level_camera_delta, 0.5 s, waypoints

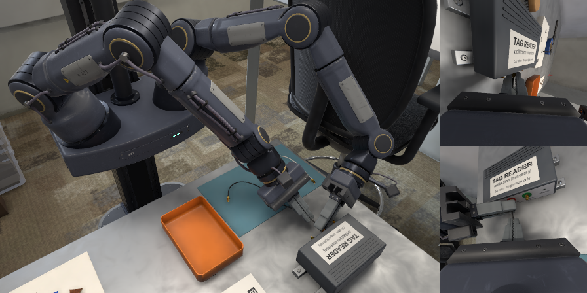R 193 621 452, 61 73 -33, -75 39 -53, 1. L 220 618 424, -56 56 -60, -47 -82 -32, 7. Base. Camera 662, -1 66 75, 100 2 0

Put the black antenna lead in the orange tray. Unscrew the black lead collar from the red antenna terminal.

R500500499500500500499 L499502500507499492515 B500500500
